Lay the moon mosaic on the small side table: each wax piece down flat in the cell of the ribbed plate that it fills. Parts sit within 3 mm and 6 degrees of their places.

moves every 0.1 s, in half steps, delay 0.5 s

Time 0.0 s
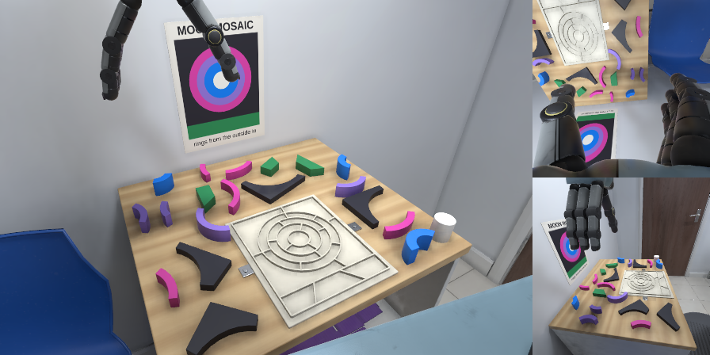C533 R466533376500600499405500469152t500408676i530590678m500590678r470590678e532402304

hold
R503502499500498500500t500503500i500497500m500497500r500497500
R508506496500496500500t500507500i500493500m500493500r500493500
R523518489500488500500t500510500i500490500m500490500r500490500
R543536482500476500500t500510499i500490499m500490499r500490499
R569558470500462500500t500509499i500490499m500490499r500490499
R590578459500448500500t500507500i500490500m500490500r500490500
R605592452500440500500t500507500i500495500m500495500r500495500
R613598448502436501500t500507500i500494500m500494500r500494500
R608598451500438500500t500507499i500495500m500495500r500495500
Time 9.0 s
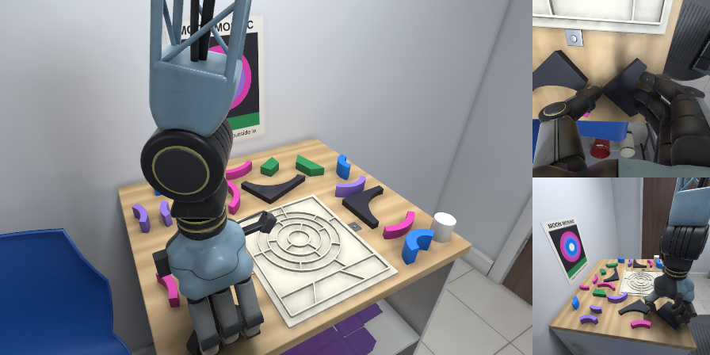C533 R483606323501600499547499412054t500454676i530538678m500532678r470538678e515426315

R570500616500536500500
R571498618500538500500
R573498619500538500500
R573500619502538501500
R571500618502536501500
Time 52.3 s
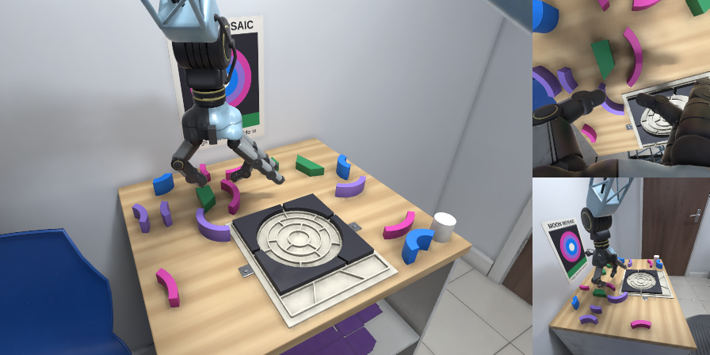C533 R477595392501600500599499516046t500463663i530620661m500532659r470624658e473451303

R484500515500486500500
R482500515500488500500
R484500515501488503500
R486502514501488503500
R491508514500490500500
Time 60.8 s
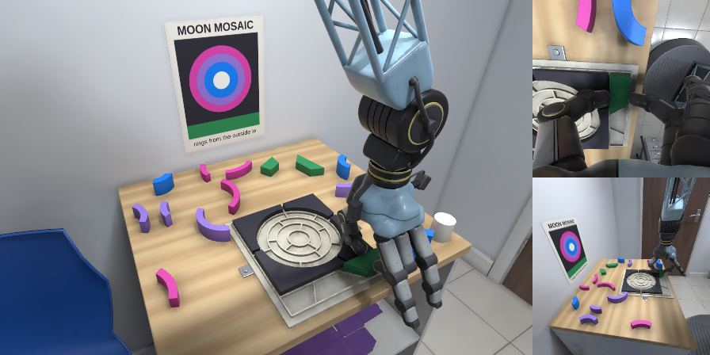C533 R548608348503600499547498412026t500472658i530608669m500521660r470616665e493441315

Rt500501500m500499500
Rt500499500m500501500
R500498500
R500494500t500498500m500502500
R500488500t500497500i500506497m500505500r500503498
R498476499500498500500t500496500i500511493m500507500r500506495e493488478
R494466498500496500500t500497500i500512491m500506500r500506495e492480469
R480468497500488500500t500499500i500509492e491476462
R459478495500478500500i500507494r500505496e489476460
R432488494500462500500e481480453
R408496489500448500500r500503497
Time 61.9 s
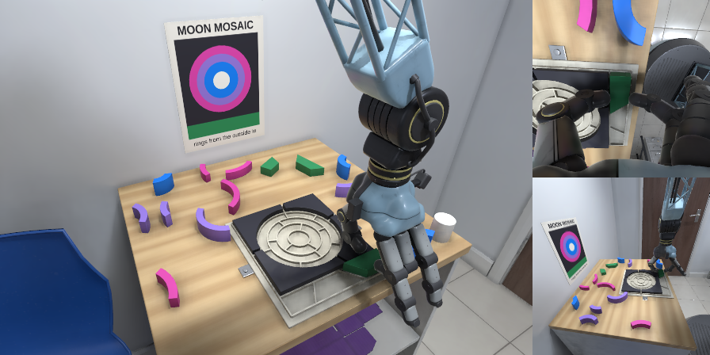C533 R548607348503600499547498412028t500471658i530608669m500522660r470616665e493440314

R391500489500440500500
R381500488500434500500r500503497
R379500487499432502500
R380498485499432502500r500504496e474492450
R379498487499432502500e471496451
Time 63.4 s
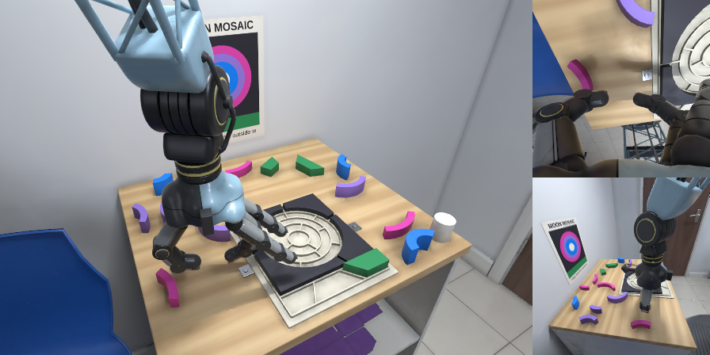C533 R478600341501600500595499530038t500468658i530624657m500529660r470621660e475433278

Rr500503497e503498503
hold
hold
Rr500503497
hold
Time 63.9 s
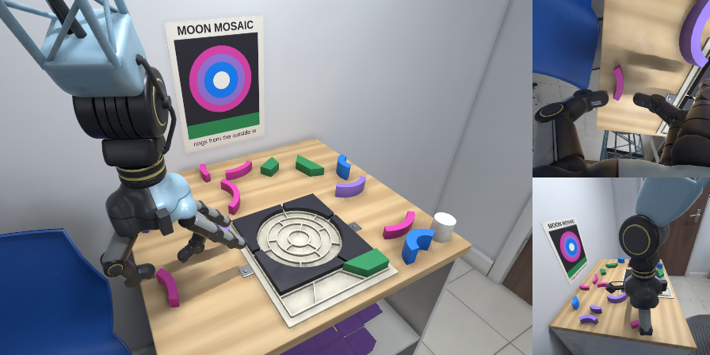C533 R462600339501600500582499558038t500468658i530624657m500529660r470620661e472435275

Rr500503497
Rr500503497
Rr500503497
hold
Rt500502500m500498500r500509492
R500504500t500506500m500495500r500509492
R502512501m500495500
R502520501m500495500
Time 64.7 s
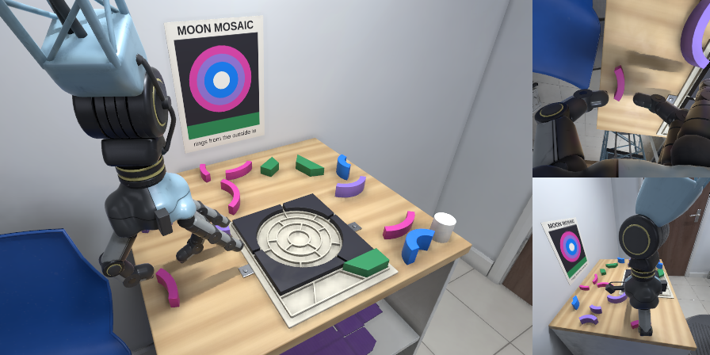C533 R462601339500600500582500558038t500468658i530624657m500529660r470616664e472435276

R502522501t500503500m500495500
R503524499m500495500
R503526499497500501500t500503500m500495500
R502524501t500504500m500495500
R499518502t500504500m500495500
R498512499t500504500m500495500
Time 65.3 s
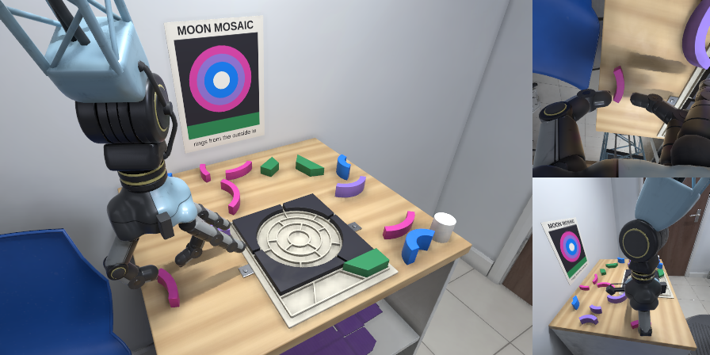C533 R462603339500600500582500558028t500473658i530624657m500524660r470620662e472436277

R500508500t500504499m500495500
Rt500505499m500495500
Rt500505499m500500499
Rt500500499m500499499
Rt500501498i500496503m500495497r500503497
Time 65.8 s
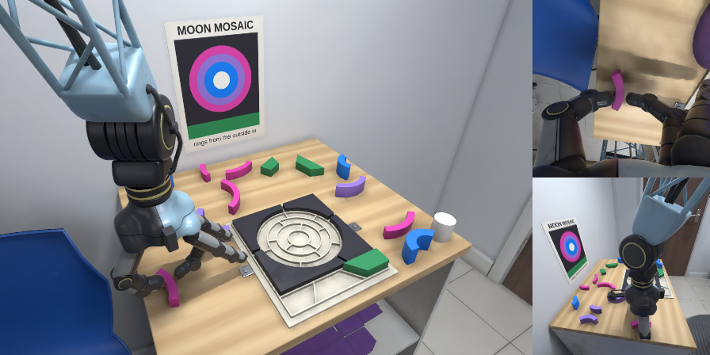C533 R462609339500600498582501558016t500477658i530624657m500517660r470620661e470440282

Ri500493506r500499501
Rt500502499i500492506r500497503
Ri500492506m500496499r500496503
Ri500492506r500496503
Ri500492505r500497502
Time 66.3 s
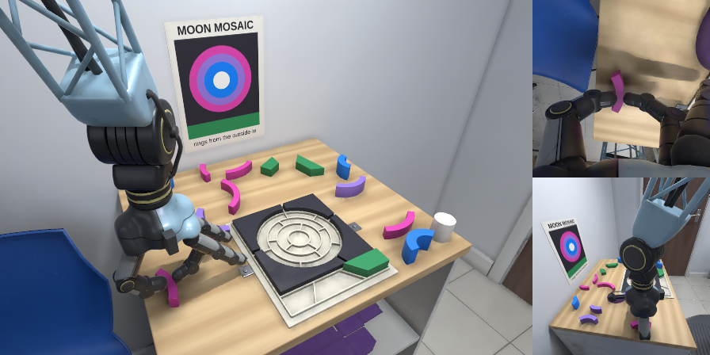C533 R462610339500600499582501558009t500481658i530624657m500513660r470620661e470440282

R500496500i500492505r500496503
R500488500i500493504e497496484
R500472500t500504498i500495503m500496498r500497502e503486475
R503458499r500499500e510474472
R504454500500494500500e517470477
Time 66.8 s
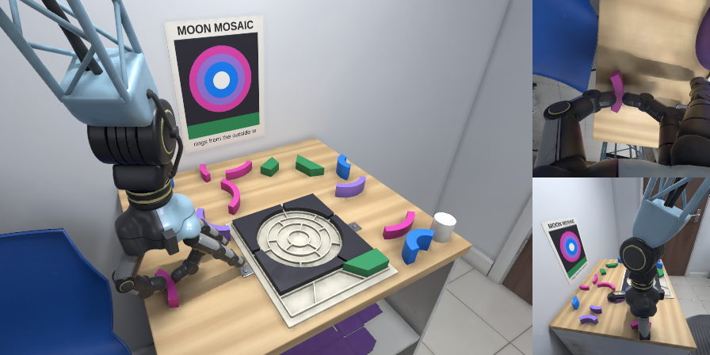C533 R462610339500600499582501558008t500480658i530614666m500511660r470615666e470440282

R507462503501484498500r500498501e519472488
R515476506501464498500i500499501r500495503e525476507
R527490508500444500500e531478526
R536498511500424500500e543480544
R542500514500412500500r500497502
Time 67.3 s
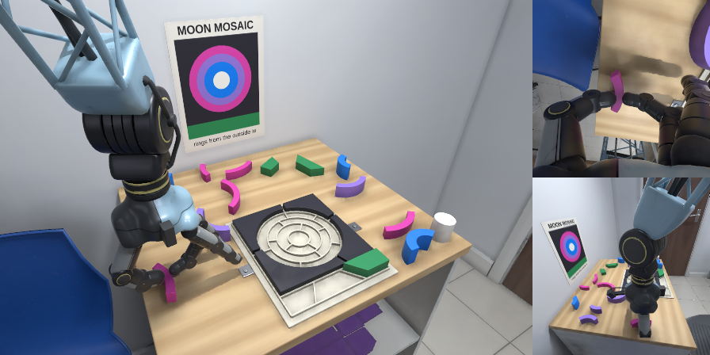C533 R462605339500600499582501558008t500480658i530604672m500511660r470610669e471437278

R546500513501404498500
R548498514501400498500
R546500513500400500500
R548500516500400500500
R548500516500400500500
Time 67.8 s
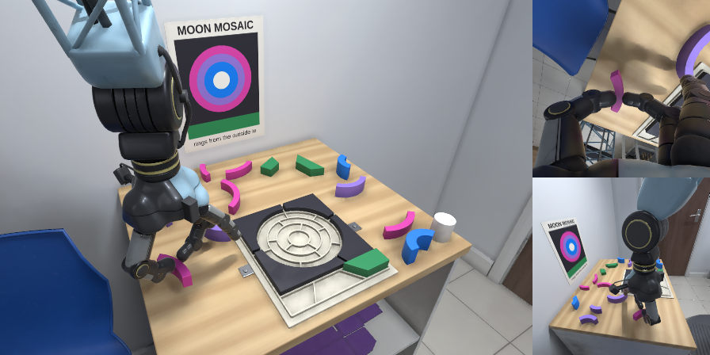C533 R466599340500600499560501580008t500480658i530603672m500511660r470606671e479431282

R546498513498400499500
R548500514499400497500
R548500514501400498500
R546500513500400500500
R548500514498402499500
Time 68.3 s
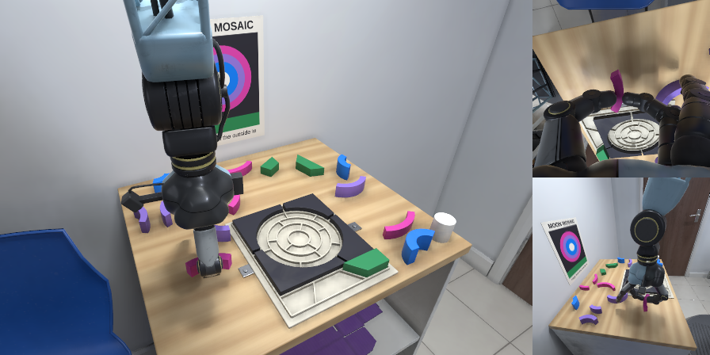C533 R479599344500600500465500594008t500480658i530603673m500511660r470603673e496425297

R548500514498402499500e561496536
R546500515500400500500
R544500514500402500500
R544500514500406500500
R539500510500418500500
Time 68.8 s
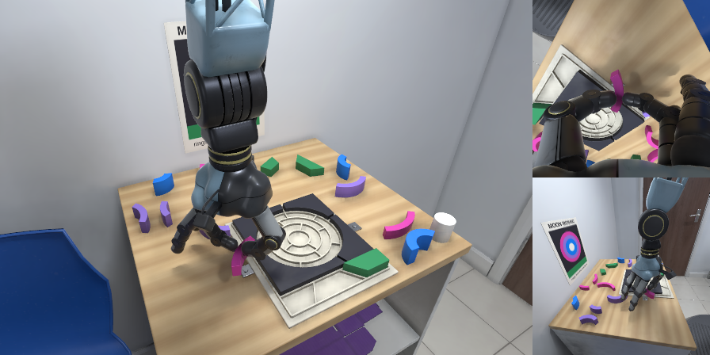C533 R491599348500600500404500527008t500480658i530603673m500511660r470603673e513423308

R531500507501434498500
R521504506501456498500
R511510504500476500500
R504514501500490500500
R502514501
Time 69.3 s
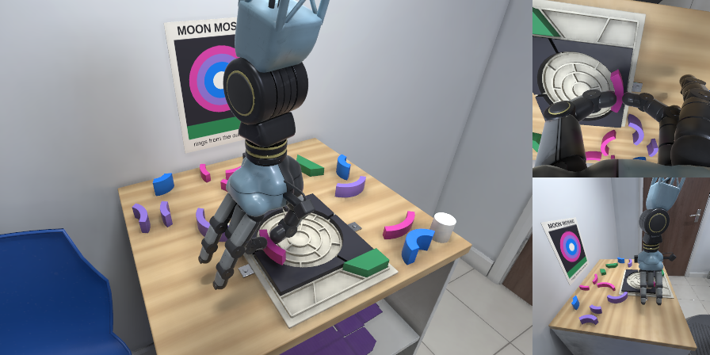C533 R503599351500600500419500441008t500480658i530603673m500511660r470603673e530422317

R500510500
R500506500500500500500
hold
R501500498
hold
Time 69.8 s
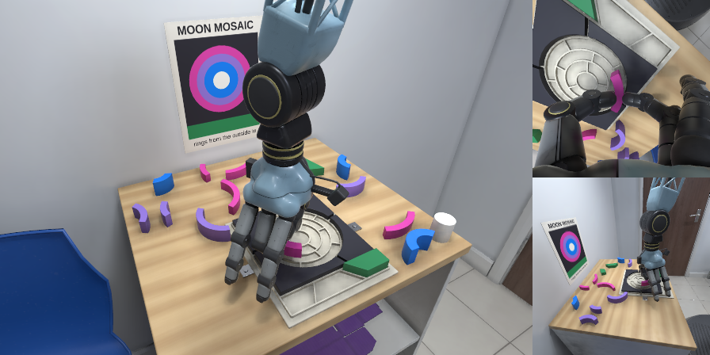C533 R508601353500600500447500415008t500480658i530603673m500511660r470603673e537424321

hold
hold
hold
R500500500
hold
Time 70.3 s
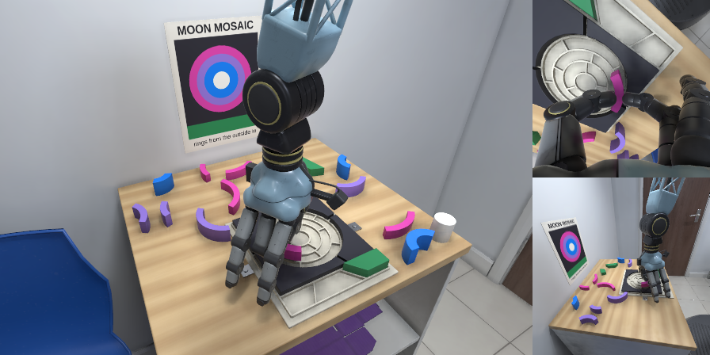C533 R508602353500600500447500415008t500480658i530603673m500511660r470603673e536425322

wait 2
R500500500497500501500
R499506497496500500500
R499512497496500500500
R496516499497500501500
R498516499497500501500
R500514500
R500510500
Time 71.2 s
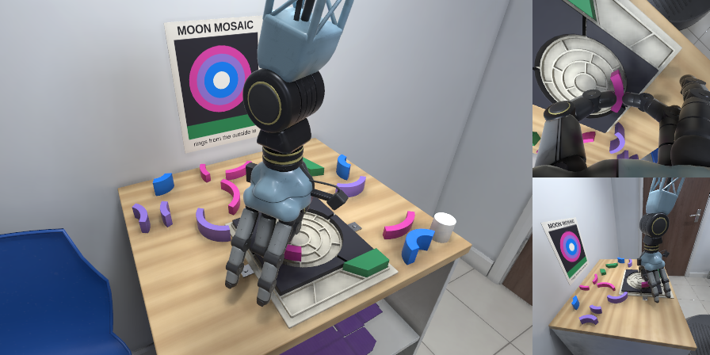C533 R508603352500600499447499415008t500480658i530603673m500511660r470603673e536425323

R500508500
R500506500
R502506501
hold
hold
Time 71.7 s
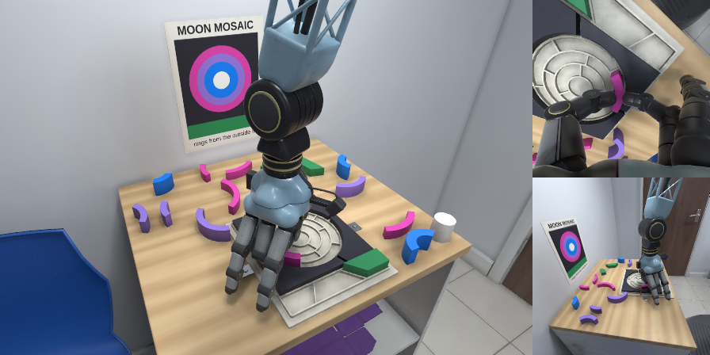C533 R508606352499600497447497415008t500480658i530603673m500511660r470603673e537428326

hold
hold
Rt500502499m500498499
R500500500t500501500m500499500
Rt500499500m500501500
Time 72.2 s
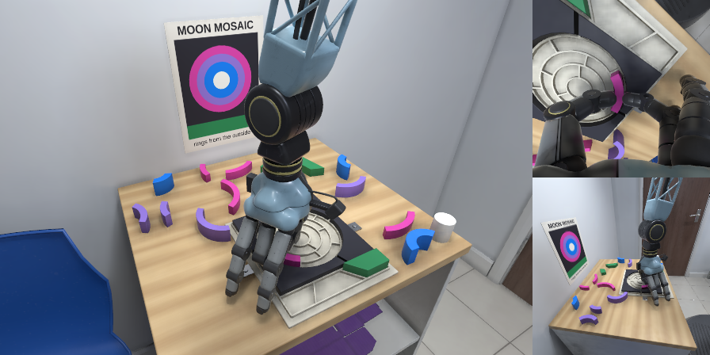C533 R508608352499600497447497415008t500481658i530603673m500512660r470603673e536429327

R500498500
R500494500t500498500m500502500
R500486500t500497500i500506496m500505500r500506496
R500470500t500494500i500514491m500509500r500513491
R497454501t500492500i500516489m500511500r500515490
R493446508t500489501i500514490m500512500r500514490
R490452515500498500500t500489501i500509493m500512500r500509493
R481468527500494500500t500488504m500512501r500505496
R476484536498492499500t500488509i500502498m500511506
R469496542498492499500t500488514m500511512r500502498
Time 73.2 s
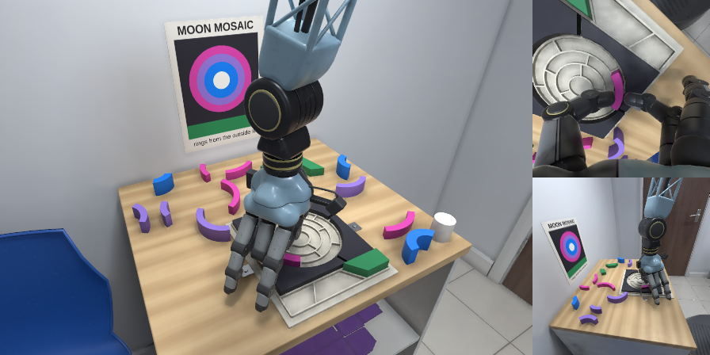C533 R508605352499600497447497415016t500477658i530609669m500517660r470609669e538427325

R467500548499492502500t500488514i500501499m500507513e492520521
R467500548499492502500t500489509i500503497m500510511e492522521
R467500548500492500500t500489504m500511507r500503497e494522521
R467500548500492500500t500489501m500512503e493524523
R467500548502492501500t500489500m500511501
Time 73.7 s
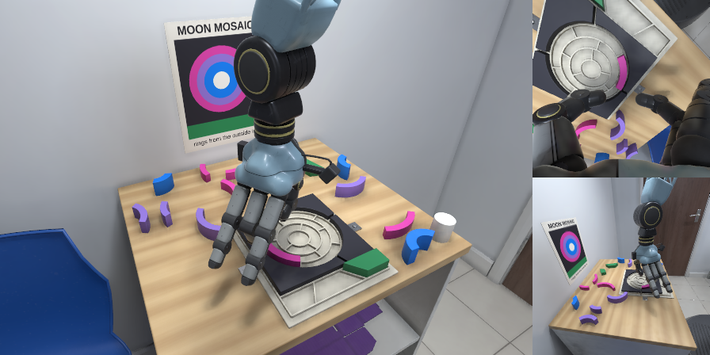C533 R504594357500600497450497413050t500462662i530624658m500535662r470623659e543423322

R467500548502492501500t500489499m500511500
R467500548500490500500t500490499m500511500
R467500549500490500500t500489499m500512500
R467500548499492502500t500488500m500511500
R465500547501492503500t500492500
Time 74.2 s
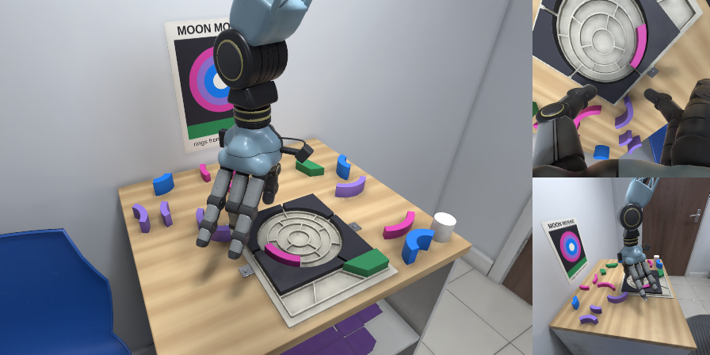C533 R495594370500600496456496410086t500443677i530622659m500552678r470622659e541429328

R467500548502492501500t500497500
R467500548500492500500t500501500
R467500548500492500500
R467500548502490501500
R465500547502490501500
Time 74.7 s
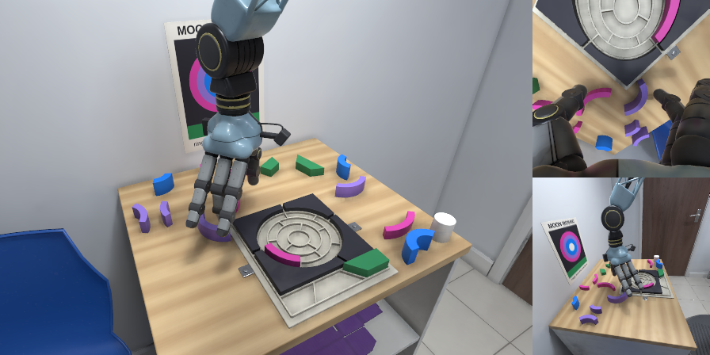C533 R487594383499600496464496407120t500427676i530622659m500570678r470622659e539436334

R465500547500492500500
R467500549499492502500
R467500548499492502500
R469500548502492501500
R467500548502492501500
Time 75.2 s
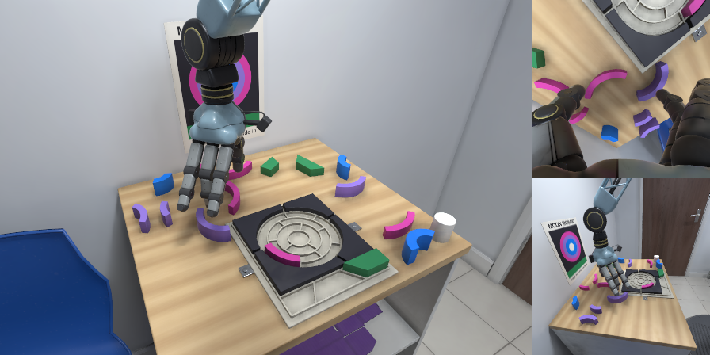C533 R478594396500600496472496404125t500425676i530622659m500573678r470622659e537444340

R465500547502492501500
R468500546500492500500
R469500542500492500500
R477500534502492501500
R482498525
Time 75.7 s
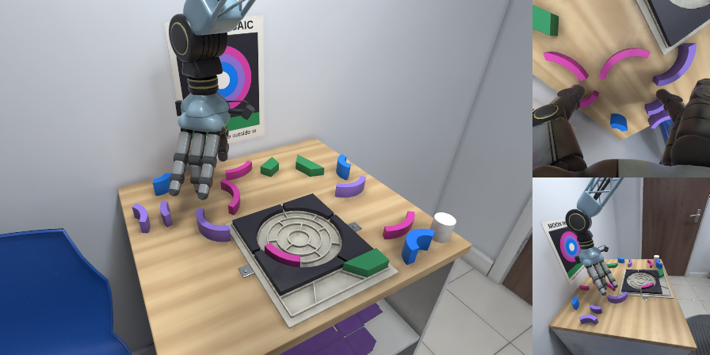C533 R469594408499600495479495402125t500425676i530622659m500573678r470622659e533454346

R488498515502498501500
R493500508
hold
hold
hold
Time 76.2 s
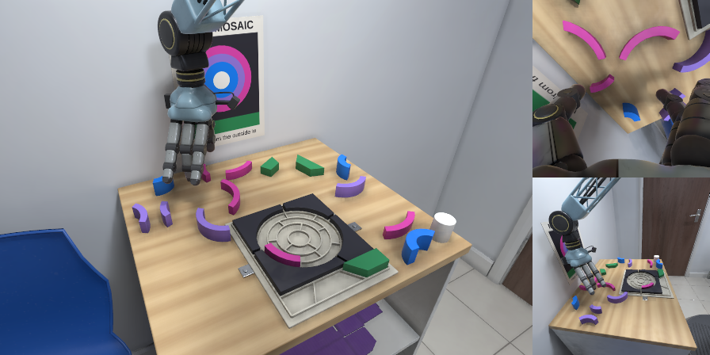C533 R461595420500600494487494401125t500425676i530622659m500573678r470622659e528465351

hold
hold
hold
hold
R500506500
R500512500
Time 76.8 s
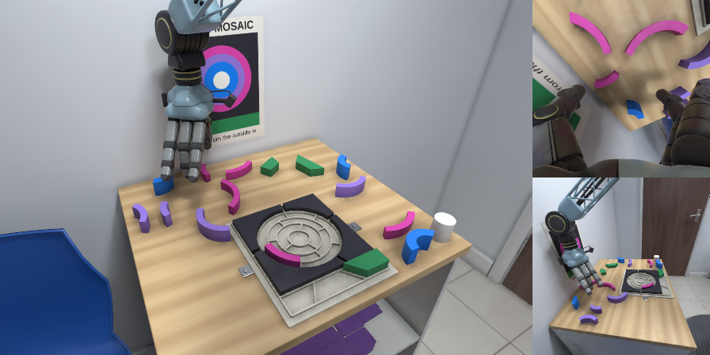C533 R460595422499600495488495401125t500425676i530622659m500573678r470622659e527467351

R500520500500498500500
R499526502
R499530502
R499532502499500502500
R500530500
R502528501
R500522500
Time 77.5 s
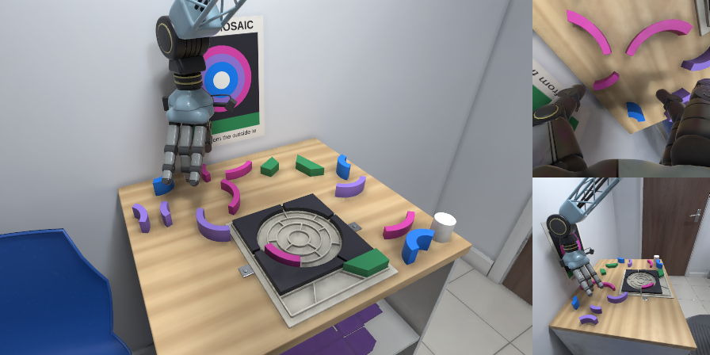C533 R460598422500600495488495401125t500425676i530622659m500573678r470622659e527468352

R500518500
R500514500
R500508500
R501504498
R500500496
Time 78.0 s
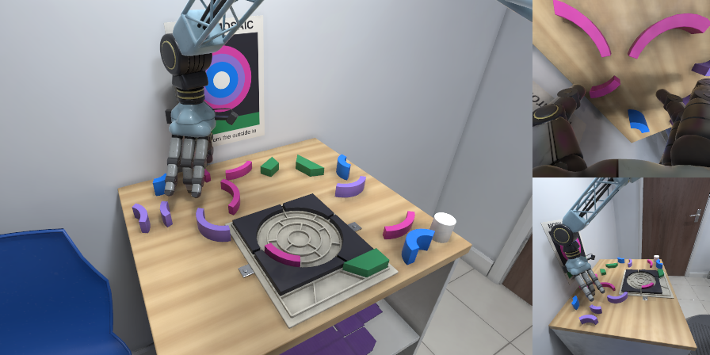C533 R459606422499600494488494401125t500425676i530622659m500573678r470622659e526474354

R495500492
R490498486
R490500481
R489500479
R488500481
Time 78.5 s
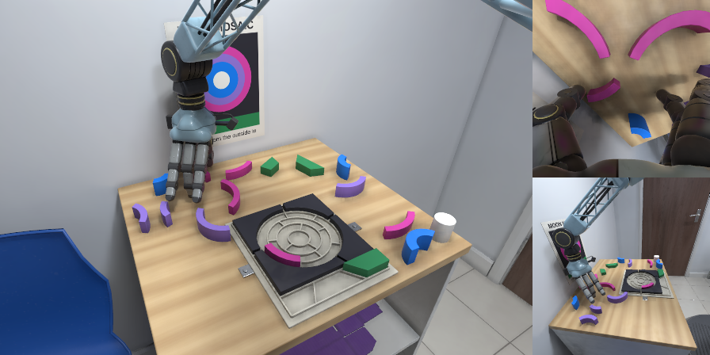C533 R459608422499600495488495401125t500425676i530622659m500573678r470622659e525476354

R486498480
R488498481
R489500483
R493500489
hold
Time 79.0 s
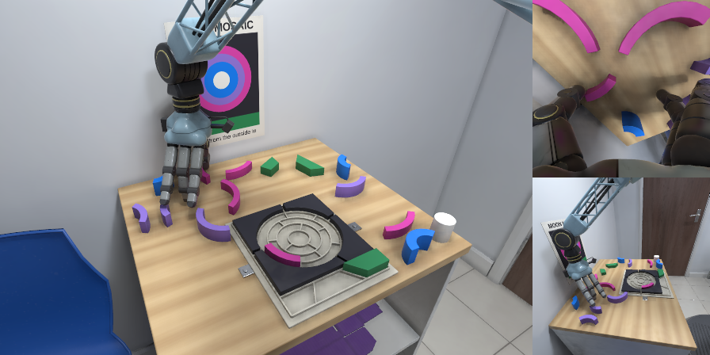C533 R457608418499600495488495401125t500425676i530622659m500573678r470622659e524474353

hold
R503496503
R503490503
R503482503
R501476503
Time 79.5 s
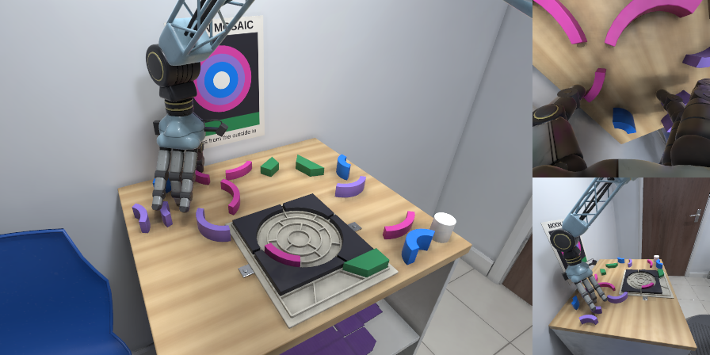C533 R454608414499600495488495401125t500425676i530622659m500573678r470622659e523472352

R501474503
R502478501
R500486500
R500494500
hold
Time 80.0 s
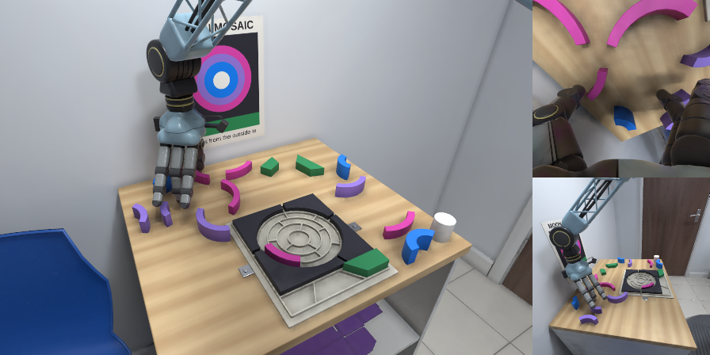C533 R455605415499600495488495401125t500425676i530622659m500573678r470622659e523471352

hold
hold
hold
R500496500t500504500i500503497m500497500r500502498
R500488500t500507500m500493500
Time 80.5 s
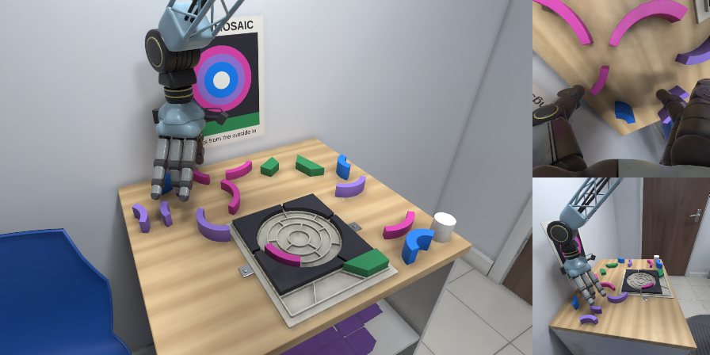C533 R455602415499600495488495401125t500425676i530622659m500573678r470622659e524468351

R500476500t500510500m500490500
R500468500t500510500i500503497m500489500r500503497
R500468500500502500500m500489500
R501476503500504500500t500506500m500489500
R502488505501506498500t500506500m500489500
R504496506501508498500t500507500m500489498
R502500505502510501500t500508500m500489493
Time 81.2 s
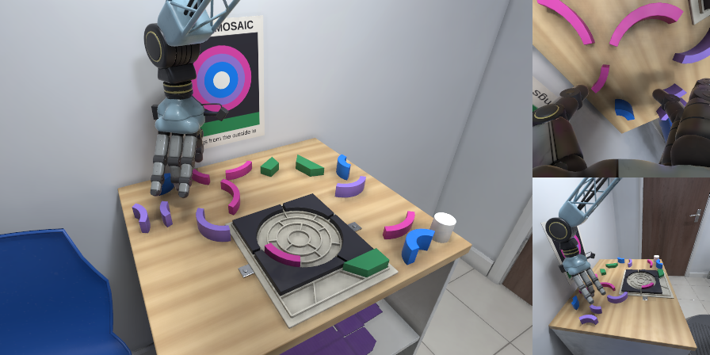C533 R455598415499600495488495401109t500432676i530621660m500565678r470621660e524467350

R504500508502510501500t500509500m500489488
R505500508502510501500t500509500m500489485
R504500508501512498500t500509496m500490489
R504500508501512498500t500510491m500496494
R504500508502510501500t500510487m500497498
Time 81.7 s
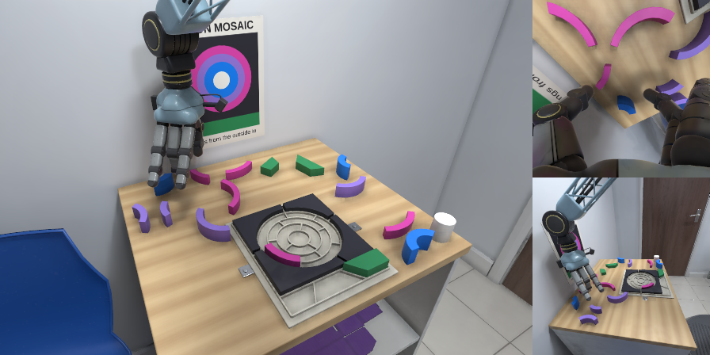C533 R455594416499600495483495402083t500441676i530621660m500548677r470621661e525464349

R505500508502510501500t500510485m500496499
R505498508503512499500t500510490
R504498508503512499500t500507497m500499500
R504500508502510501500t500497505i500502498m500496499r500502498
R505498508500510500500t500494503i500504496m500499500r500504496
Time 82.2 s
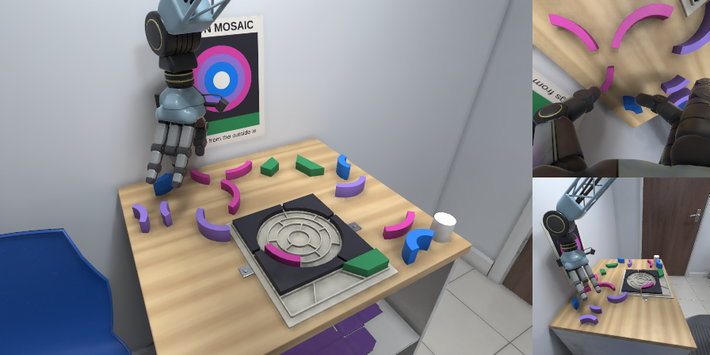C533 R456594418499600496474496403056t500454673i530621660m500533661r470621661e524464349

R504500508501510498500t500499498
R502500507503512499500t500504496
R504500508503512499500
R505500508502510501500
R504502508500508500500
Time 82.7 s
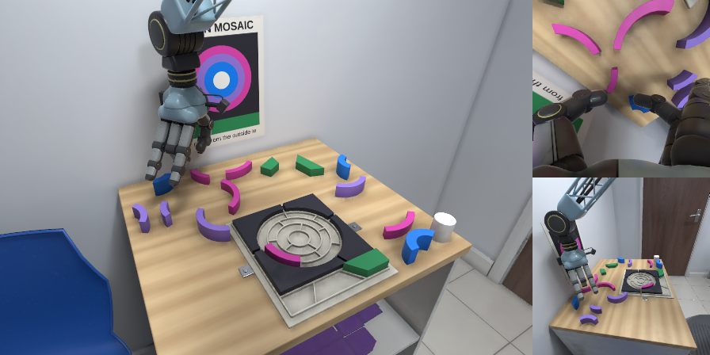C533 R458594420499600498464498407040t500465661i530620661m500528659r470620661e524463348

R502510505501508498500t500502500
R501518503501506498500
R502524501500504500500
R502522501
R501516503
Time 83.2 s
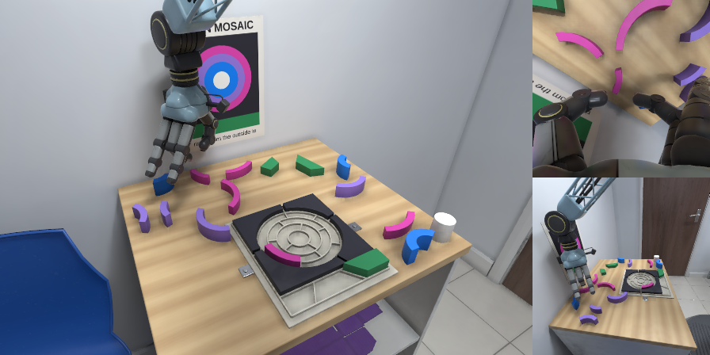C533 R458594422499600500455499411038t500467658i530620661m500528660r470620661e523464348

R500510500
R500504500
hold
hold
hold
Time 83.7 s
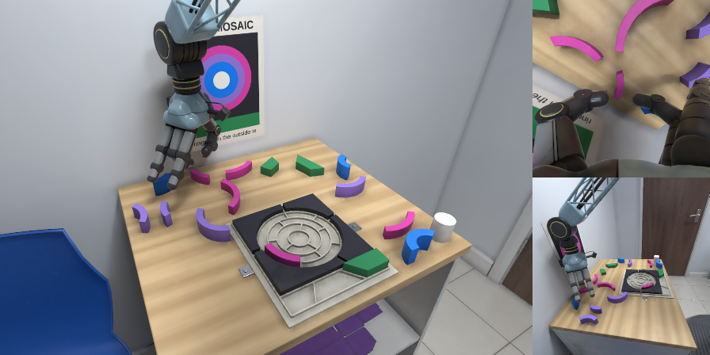C533 R459599423500600499451499413037t500468658i530620661m500528660r470620661e521467349

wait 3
R500506500t500504500m500497501
R500512500t500505500m500496501
R500520500m500495500
R502522501502500501500t500504500m500495500
R502526501t500503500m500495500
R500524500t500503500m500495500
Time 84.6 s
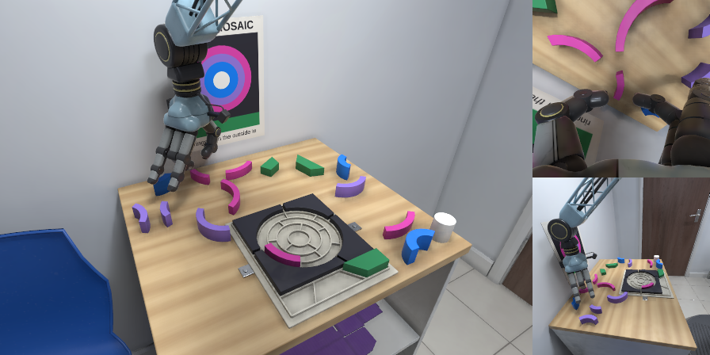C533 R459600423500600500451500413037t500468658i530620661m500528660r470620661e521467349

R500522500t500504500m500495500
R500518500m500495500
R501514498t500504500m500495500
R500510500t500504499m500495499
Rt500505499m500495500
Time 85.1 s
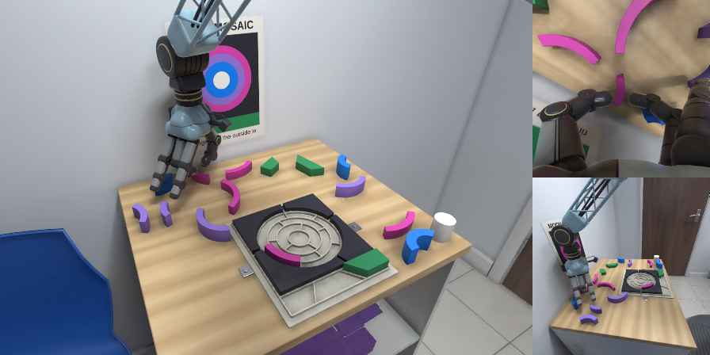C533 R459605423500600500451500413025t500474658i530620661m500522660r470620661e521470350

Rt500505499m500495500
Rt500504500m500495500
Rt500501499i500504496m500498498r500504496
Rt500502497i500501499m500495496r500501499
Ri500497503r500497502
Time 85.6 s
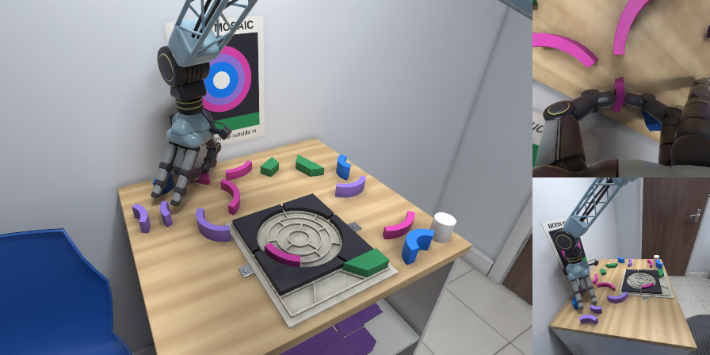C533 R459610423500600500451500413011t500479658i530620661m500514660r470620661e520473351

Rt500504498i500495504m500494498r500495504
Ri500495504m500495498r500496503
Ri500496503r500499501
R500496500i500497502
R500488500
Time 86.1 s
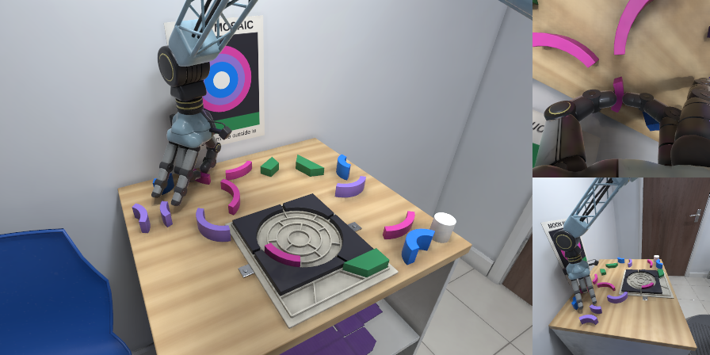C533 R459610423500600500451500413008t500480658i530619662m500512660r470618663e520473351

R500470500i500498501r500499500
R503456499500502500500i500496502r500499500
R506456496500506500500i500495503
R512464492500516500500i500494503r500495503
R526478482498534499500i500494503r500493504
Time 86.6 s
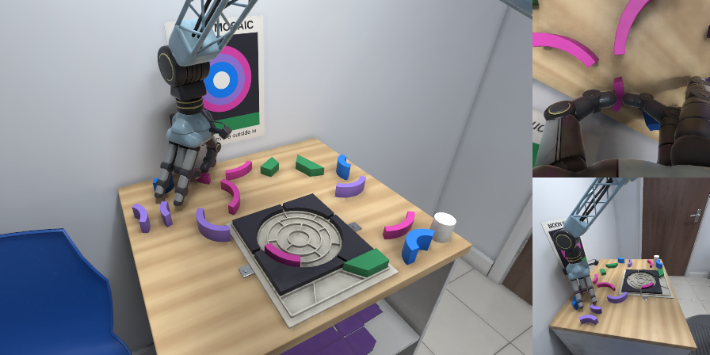C533 R459609423500600500451500413008t500481658i530612668m500511660r470612668e520473351

R541488475498552499500
R559496467500572500500i500496502r500495502
R568498461500586500500r500496502
R574498455500594500500
R576500456500596500500e495446462
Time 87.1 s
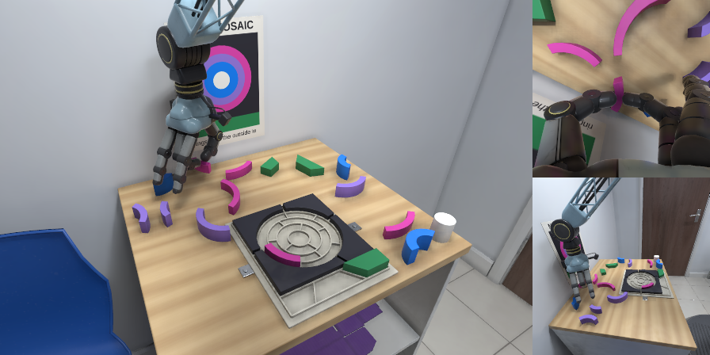C533 R461600422500600501444500417008t500481658i530605671m500512660r470608670e522466349

R578500457499596502500e492450463
R577498454497596501500e494456466
R579498455498596499500
R576500456498596499500
R576500456498596499500
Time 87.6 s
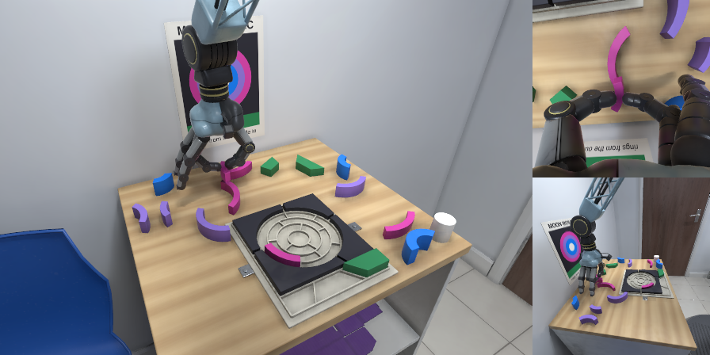C533 R475599413500600501405500468008t500481658i530601673m500512660r470601673e523452342

R577500454498594499500
R574498455500594500500
R572498456500590500500
R563500464500578500500
R551502472498564499500
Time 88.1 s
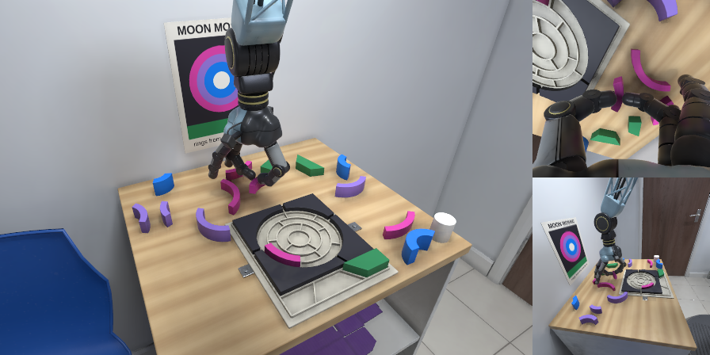C533 R496599401500600500416500554008t500481658i530600674m500512660r470600674e522440332

R533504480498542499500
R518510487500522500500
R508514495500510500500
R503516499
R500512500
